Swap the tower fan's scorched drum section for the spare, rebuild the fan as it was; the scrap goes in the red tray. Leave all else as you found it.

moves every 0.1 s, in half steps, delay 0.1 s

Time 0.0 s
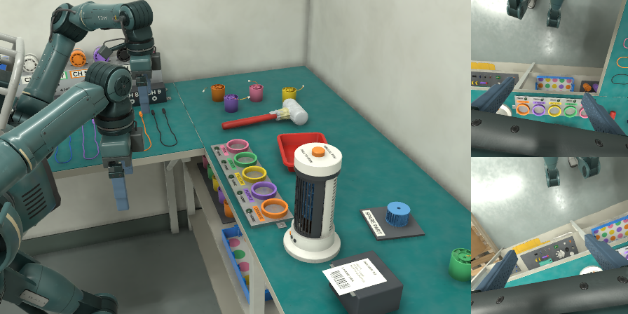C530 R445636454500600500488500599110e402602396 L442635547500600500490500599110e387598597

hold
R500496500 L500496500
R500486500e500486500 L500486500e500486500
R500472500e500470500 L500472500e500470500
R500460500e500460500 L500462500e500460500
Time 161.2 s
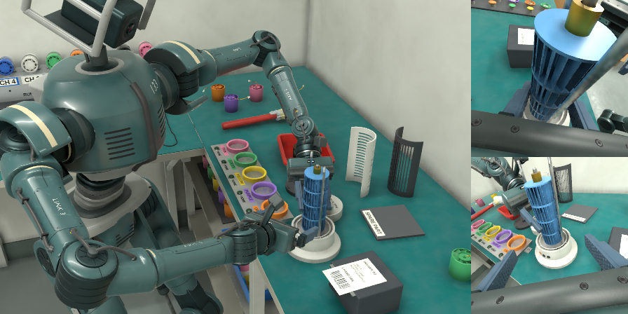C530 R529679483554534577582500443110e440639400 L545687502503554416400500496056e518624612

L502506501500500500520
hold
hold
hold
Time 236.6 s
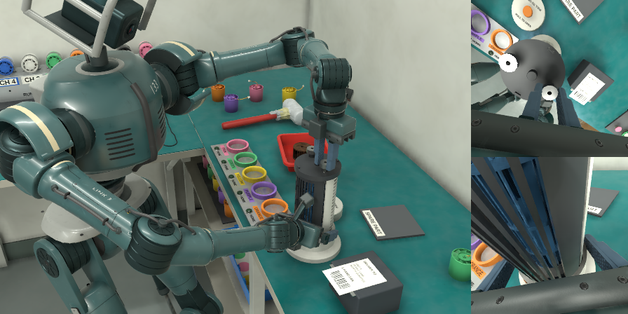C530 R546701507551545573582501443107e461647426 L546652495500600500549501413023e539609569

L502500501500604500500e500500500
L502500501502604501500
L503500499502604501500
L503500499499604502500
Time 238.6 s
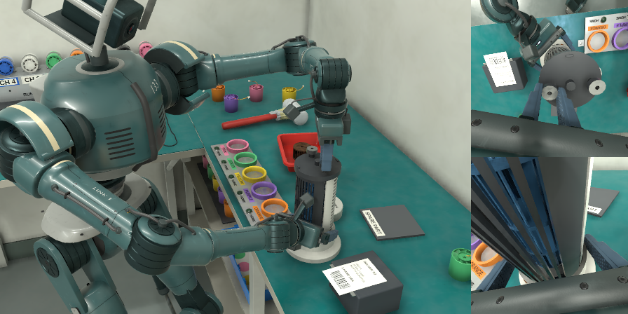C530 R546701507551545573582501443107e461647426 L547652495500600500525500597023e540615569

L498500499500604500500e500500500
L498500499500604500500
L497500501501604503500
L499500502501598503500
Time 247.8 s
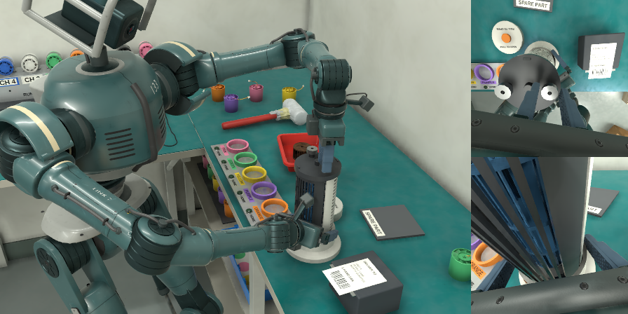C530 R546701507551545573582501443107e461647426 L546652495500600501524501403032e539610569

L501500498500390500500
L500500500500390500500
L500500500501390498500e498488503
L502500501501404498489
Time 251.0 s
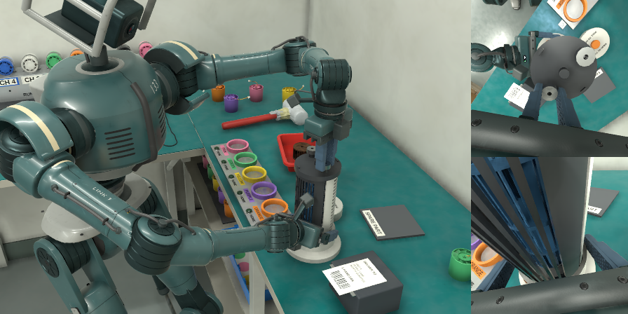C530 R546701507551545573582501443107e461647426 L547652495500600500585500553023e540616569

L500500500502566501500
L500500500502524501500
hold
hold
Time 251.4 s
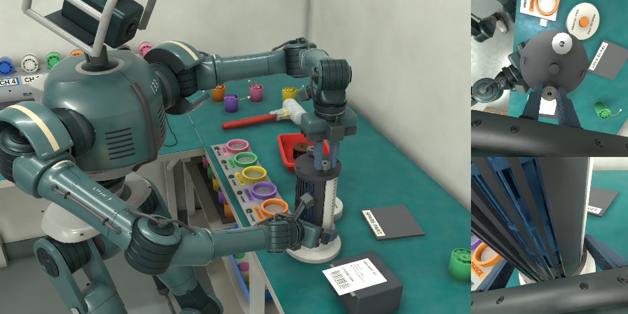C530 R546701507551545573582501443107e461647426 L547652495500600500597500526023e540616568

L500500500500454500509
L500500500498408499500
L500500500498390499500
L501500498500390500500e499490502
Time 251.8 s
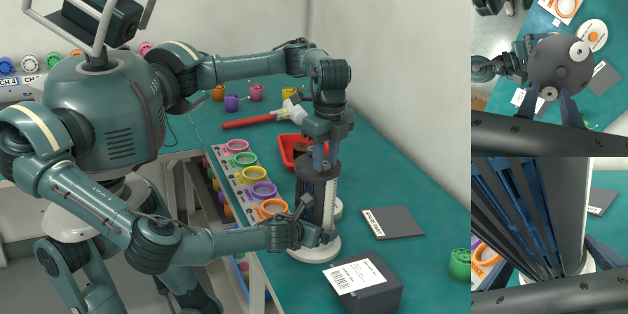C530 R546701507551545573582501443107e461647426 L546652495500600500570500572032e540616569

L501500498500388500500
L500500500501390498500
L500502500501390498500
L500502500498388499500
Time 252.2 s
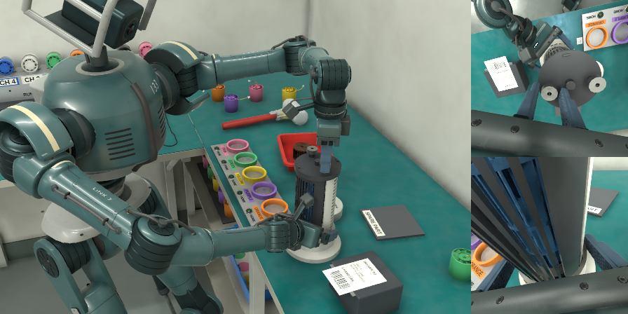C530 R546701507551545573582501443107e461647426 L547652495500600500494500600032e540615569

L500500500498390499500
L500500500500390500500e499490497
L501500498501388498500
L501500498501390498500
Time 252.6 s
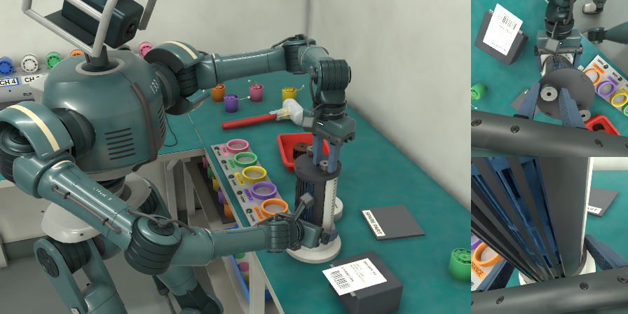C530 R546701507551545573582501443107e461647426 L547652495501600500422500563032e540613569

L500500500500390500500
L500500500498390499500
L500500500499390497500
L500500500501388498500e499492502
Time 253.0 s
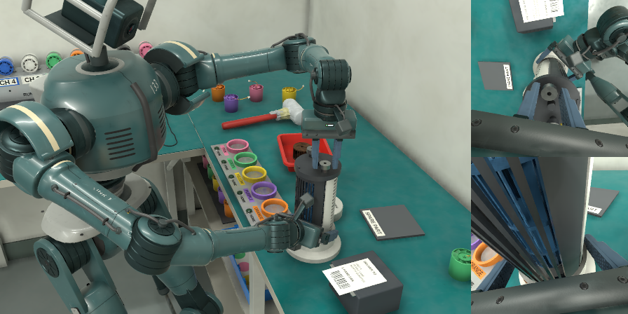C530 R546701507551545573582501443107e461647426 L546652495500600500401501485032e540613569

L500500500500390500500
L500500500498390499500
L500502500501390498500
L501500498501388498500e498488499
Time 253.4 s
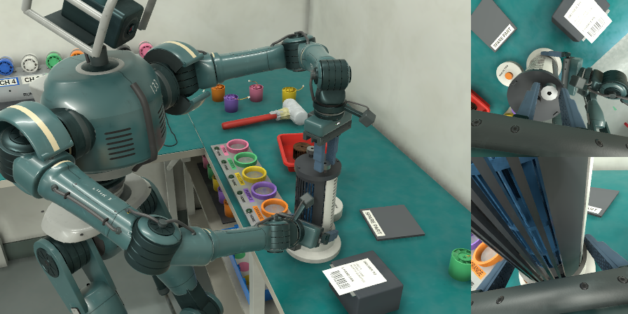C530 R546701507551545573582501443107e461647426 L546652495500600501444501417032e540612569

L501500498500390500500
L500500500498388499500
L500500500501388498500
L500500500501390498500
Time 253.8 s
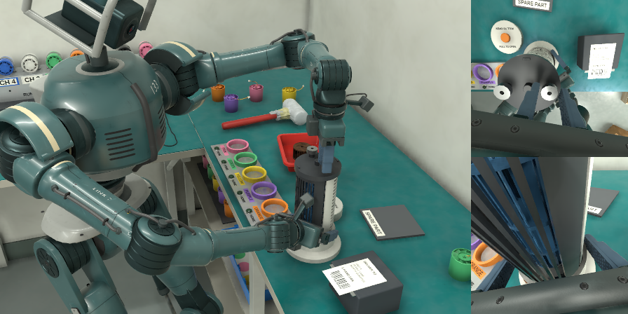C530 R546701507551545573582501443107e461647426 L546652495500600501524501403032e539610569

L500500500500390500500
L500500500498390499500e498488503
L503500499501390498500
L501500498500406500489
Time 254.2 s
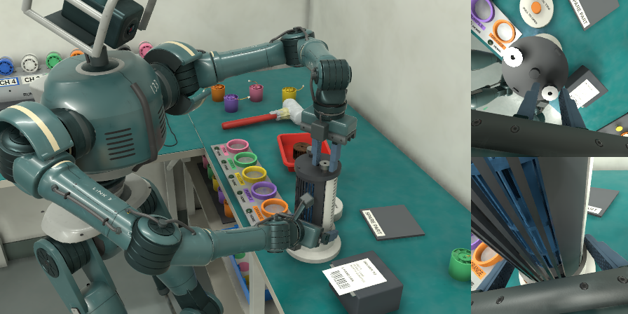C530 R546701507551545573582501443107e461647426 L547652495500600500588500453032e539608570

L500502500500482500500
L500500500500564500500
L500500500499604502500
L498500499501610503500
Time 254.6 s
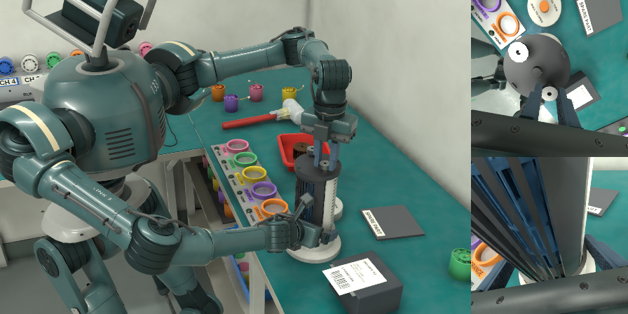C530 R546701507551545573582501443107e461647426 L547652495500600500573500432023e539609570

L498500499502610501500
L498500499500610500500e500500500
L500500500499612502500
L500500500501612503500
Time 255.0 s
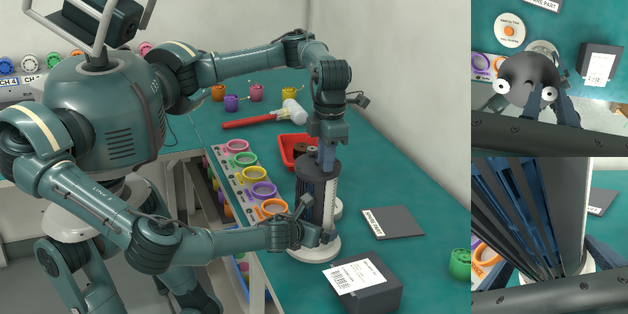C530 R546701507551545573582501443107e461647426 L547652495500600500499500400023e539610570

L500500500502612501500
L500500500500610500500
L500500500501610503500
L500500500501610503500
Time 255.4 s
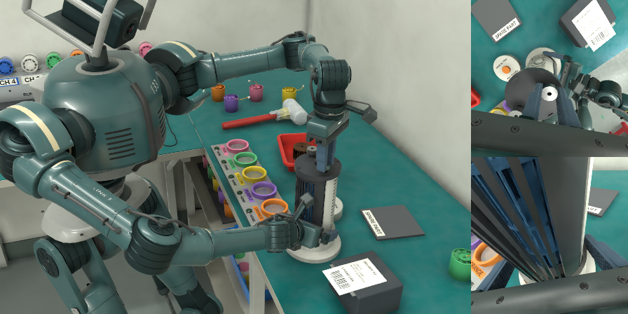C530 R546701507551545573582501443107e461647426 L547652495500600501426500433023e540612569

L500500500500612500500e500500500
L500500500500610500500
L500500500501610503500
L500500500501610503500
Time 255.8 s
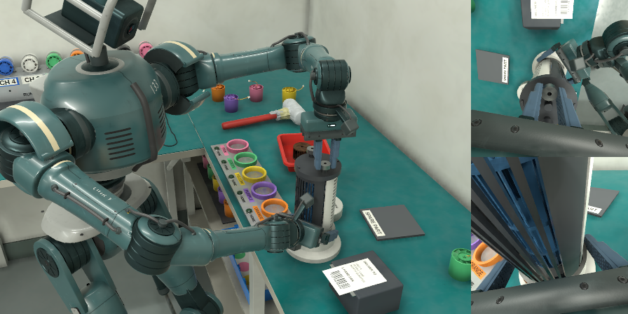C530 R546701507551545573582501443107e461647426 L547652495500600501401500510023e540613569

L500500500499610502500
L500500500500610500500
L500500500500612500500e500500500
L500500500502610501500
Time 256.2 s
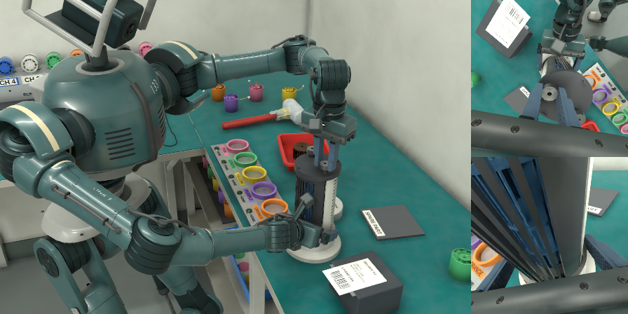C530 R546701507551545573582501443107e461647426 L547652495501600500440501580023e540614569

L500500500501612503500
L500500500501610503500
L500502500502610501500
L500502500500610500500
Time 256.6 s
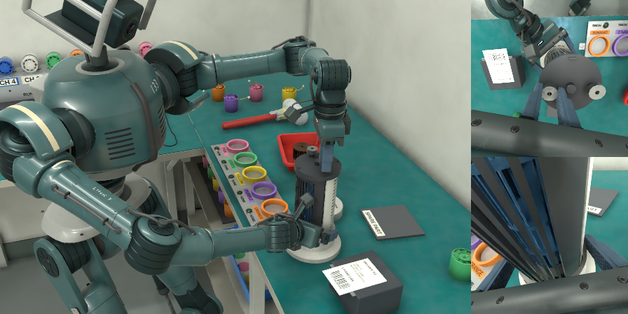C530 R546701507551545573582501443107e461647426 L547652495500600500519500598023e540615569

L500500500501610503500e500500500
L500500500501612503500
L500500500502612501500
L500500500500604500500
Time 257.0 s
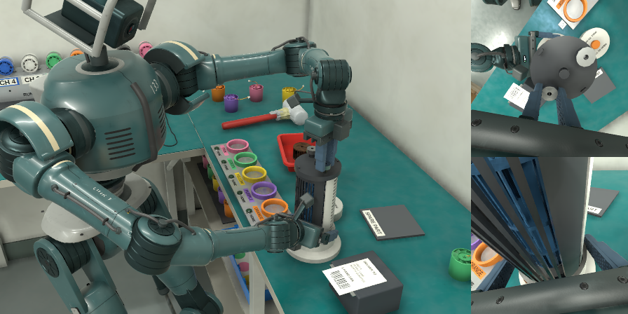C530 R546701507551545573582501443107e461647426 L547652495500600500585500552023e540616569

L500500500500564500500
L500500500500522500500
hold
hold
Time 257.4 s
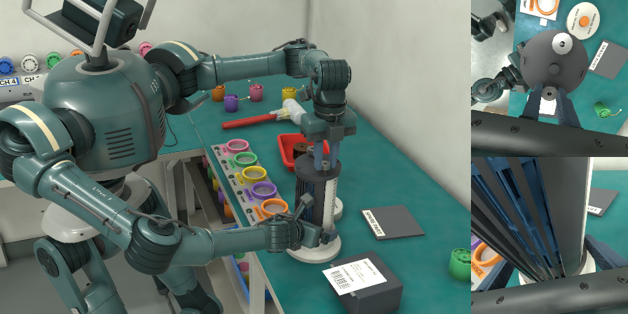C530 R546701507551545573582501443107e461647426 L547652495500600500597500526023e540616569

L500500500500456500509
L500500500500414500500e499490502
L500500500500398500500
L501500498500398500500
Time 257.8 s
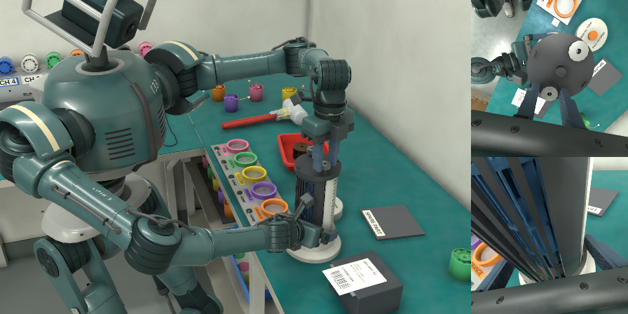C530 R546701507551545573582501443107e461647426 L546652495500600500572500569032e540615569

L501500498500396500500
L500500500499396497500
L500502500499398497500
L500502500500398500500
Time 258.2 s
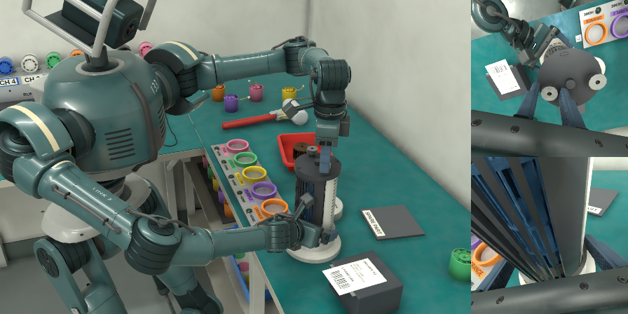C530 R546701507551545573582501443107e461647426 L547652495501600500503500600032e540615569

L500500500500398500500e499490502
L500500500500396500500
L500500500501396498500
L501500498501396498500
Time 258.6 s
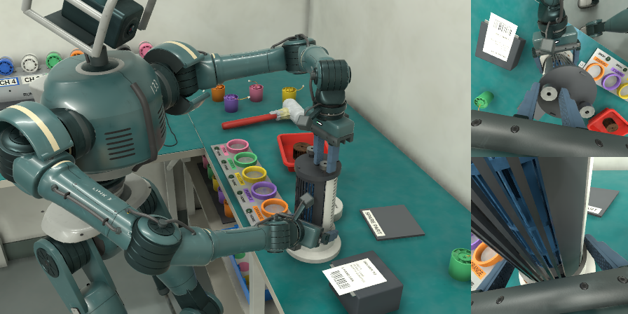C530 R546701507551545573582501443107e461647426 L546653495500600500432500573032e540614569

L501500498499398497500
L500500500498398499500
L500500500498396499500
L500500500500396500500e499492502
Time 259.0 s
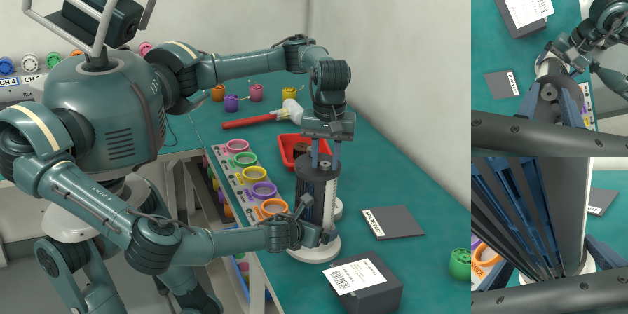C530 R546701507551545573582501443107e461647426 L546652495500600500400500505032e540613569

L500502500500398500500
L500500500501398498500
L500500500501396498500
L501500498500396500500e499492502
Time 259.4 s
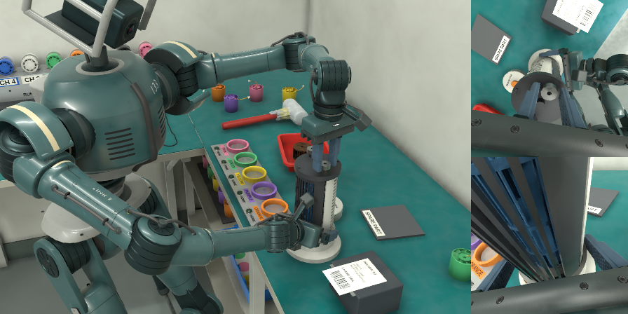C530 R546701507551545573582501443107e461647426 L546653495500600501425501433032e540612569

L501500498498398499500
L500500500499398497500
L500500500501396498500
L500500500500396500500
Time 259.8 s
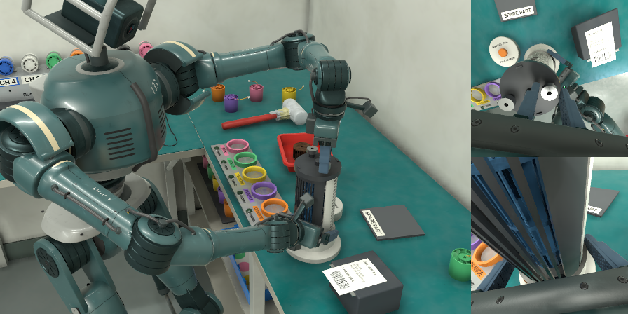C530 R546701507551545573582501443107e461647426 L546652495500600501493501400032e540611569

L500500500500398500500e498490503
L500500500500412500485
L500500500500484500500
L503500499500558500500
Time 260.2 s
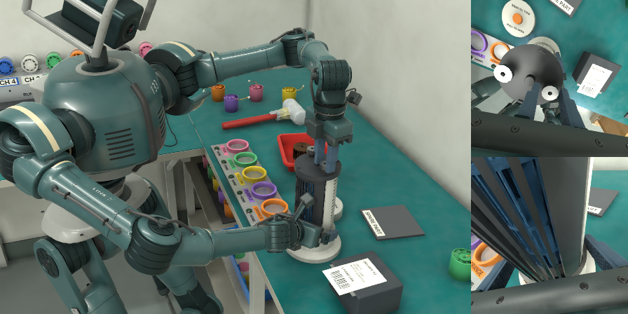C530 R546701507551545573582501443107e461647426 L546652495500600500542500409024e539610570

L500500500502596501500
L500500500502602501500
L500500500502604501500
L500500500500602500500
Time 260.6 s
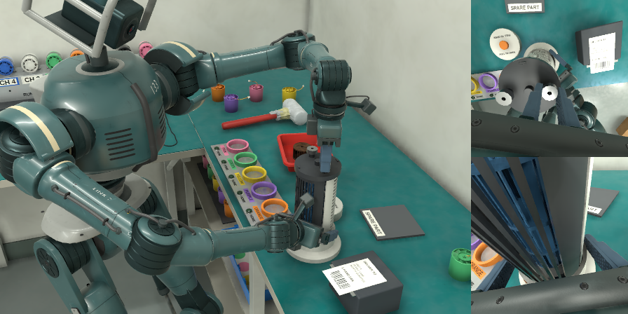C530 R546701507551545573582501443107e461647426 L546652495500600501470501405023e540611569

L500500500501602503500e500500500
L500500500501604503500
L501500498499604502500
L501500498499602502500
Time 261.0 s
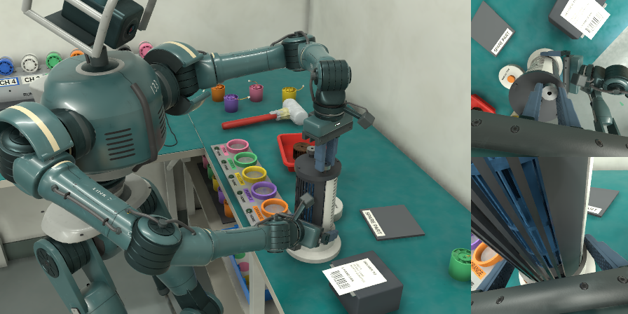C530 R546701507551545573582501443107e461647426 L547653495500600501412501452023e540612569

L501500498499604502500
L500502500501602503500
L500500500501604503500e500500500
L498500499501604503500
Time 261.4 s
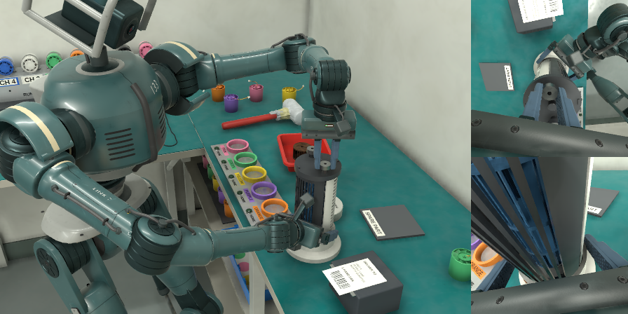C530 R546701507551545573582501443107e461647426 L547653495501600500404501527023e540613569

L498500499501604503500
L498502499501602503500
L498502499501604503500
L498500499501604503500
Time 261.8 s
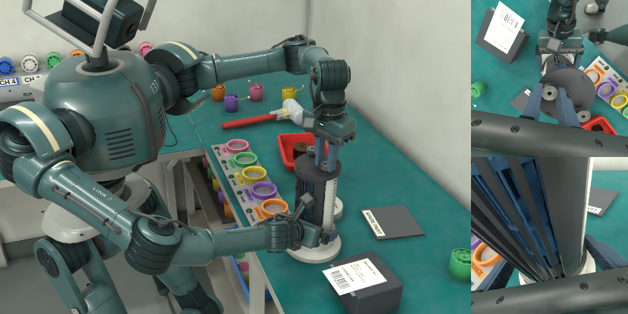C530 R546701507551545573582501443107e461647426 L547653495501600500450501587023e540614569

L498502499501604503500e501500496
L498502499502602501500
L498502499502602501500
L498502499502596501500
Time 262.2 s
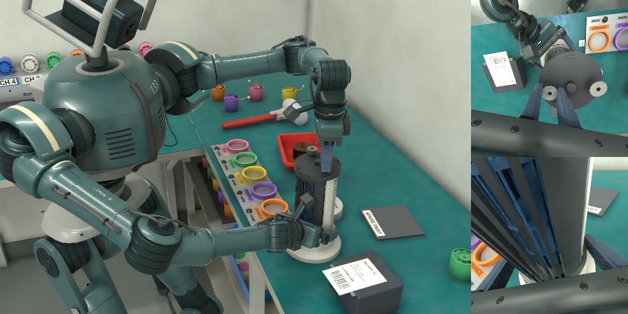C530 R546701507551546573582501443107e461647426 L547653495501600499524500597023e540615569

L498502499502562501500
L500500500502524501500
hold
L500500500500502500500
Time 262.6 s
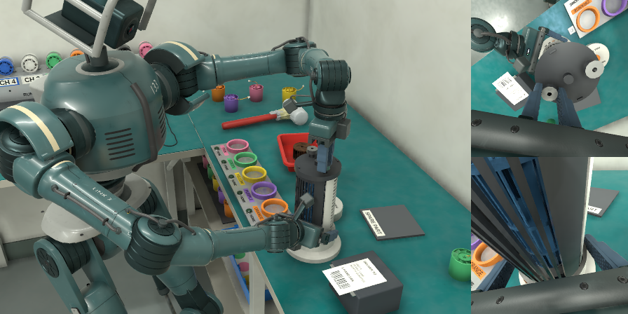C530 R546701507551545573582501443107e461647426 L546653495500600500549500587024e540616569

R501500498500500500490 L500500500500502500510
L500500500500502500509
hold
hold
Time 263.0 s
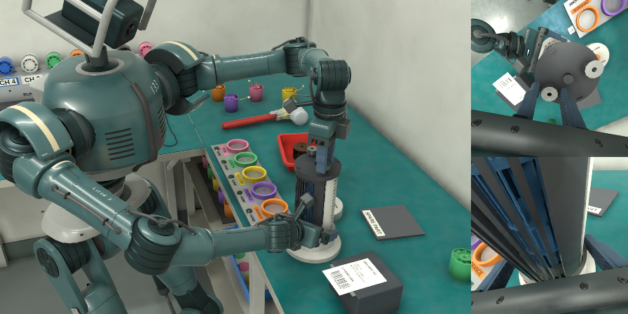C530 R546701507551545573582501443107e461647426 L546653495500600500550500586033e540616569

L501498498
L501482498
L503464499e497472501
L509452501500496500500e494456501
L522446503500488500500e493452500
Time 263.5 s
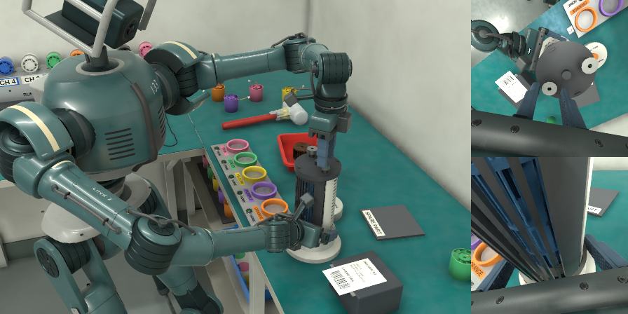C530 R546701507551545573582501443107e461647426 L547646495500600500549500587033e540610568

L550460508500470500500e493462500
L576482516500450500500e497480498
L587514526500434500500e501502503
L584538534500422500500e501516513
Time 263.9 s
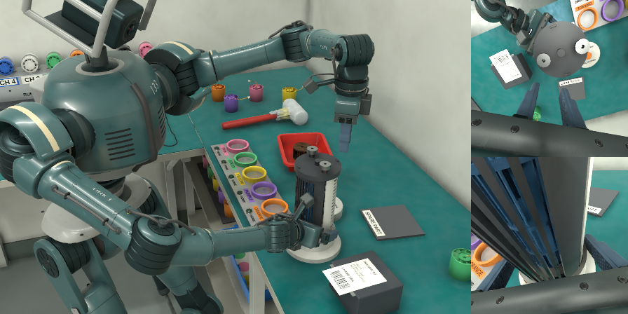C530 R546701507551545573582501443107e461647426 L562642498500600500517500599033e539606568

L572558540501418498500e501524520
L557570544499418497500e500528529
L539580549499418497500e498530535
L524586553501418498517
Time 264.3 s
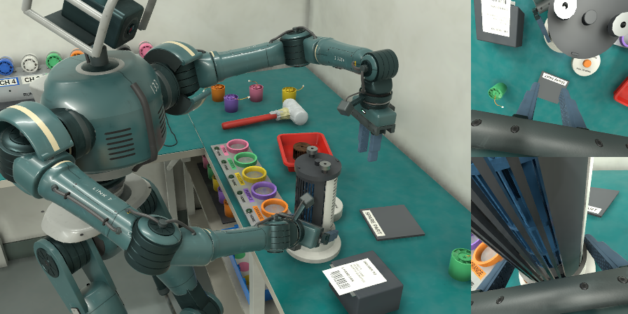C530 R546701507551545573582501443107e461647426 L575656508500600500456500590033e539611574

L507586553501418498500
L491586555498418499500
L479584556498418499500
L467582555501416498500
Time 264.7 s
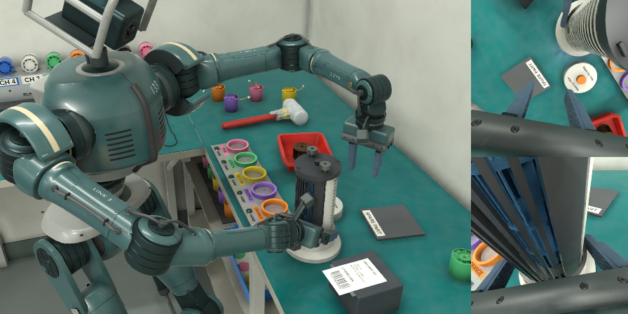C530 R546701507551545573582501443107e461647426 L574675520500600500412500548050e536619586

L458578554501416498500
L452572552500420500500
L447568549500430500500
L446560543500446500500e472508544
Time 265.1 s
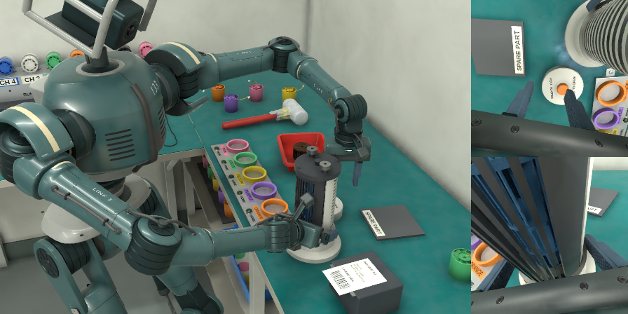C530 R546701507551545573582501443107e461647426 L564691531500600500400500491050e530624598

L456546533500468500500e478504531
L469532520500486500500e485502521
L483518510
hold
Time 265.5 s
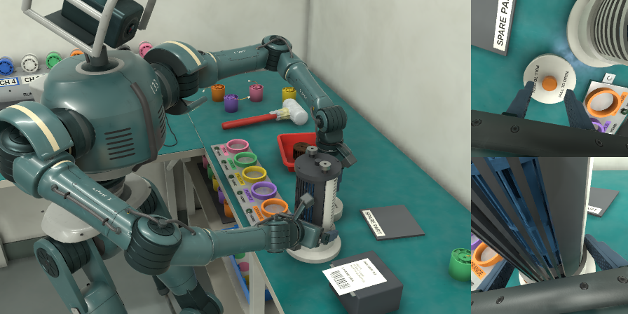C530 R546701507551545573582501443107e461647426 L556699536501600500403501476050e526624603

hold
hold
L502516501
L502532504499500502500
L501536503
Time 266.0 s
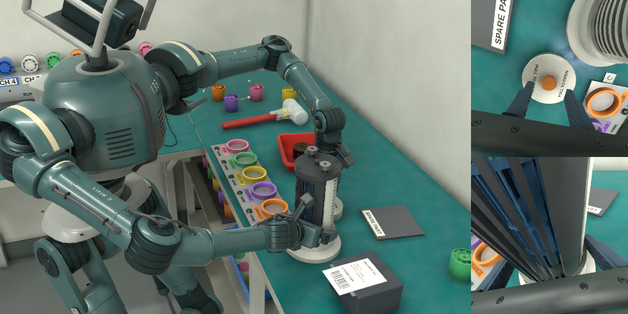C530 R546701507551545573582501443107e461647426 L556701537500600500403500476050e526625603

L501532503
L500528500
L500520500
L500512500
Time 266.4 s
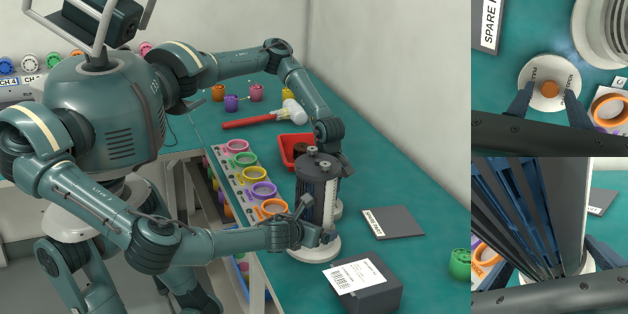C530 R546701507551545573582501443107e461647426 L557708537500600500403500476050e527627602

hold
hold
L500500500500500500460
L500500500500500500460
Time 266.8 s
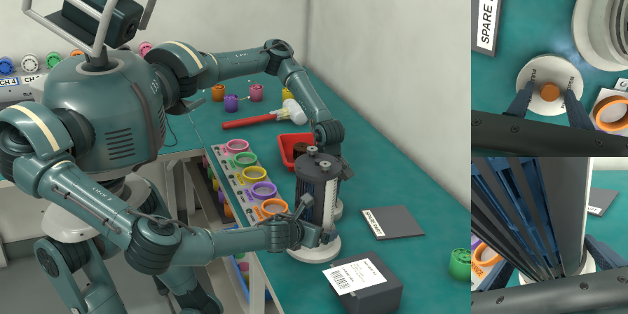C530 R546701507551545573582501443107e461647426 L557709537500600500403500476049e527627602

L500500500500500500460
L501500498500500500460
hold
hold
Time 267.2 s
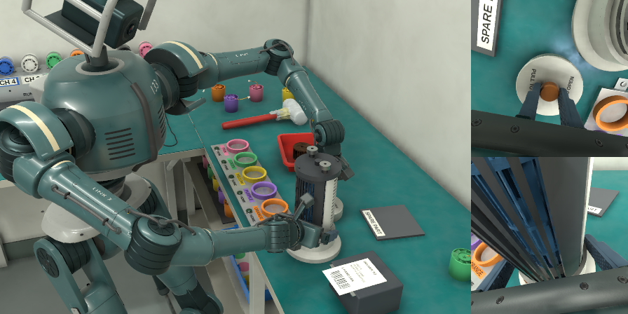C530 R546701507551545573582501443107e461647426 L557709537500600500403500476029e527627601

L500496500
L500482500
L500464500
L501444498
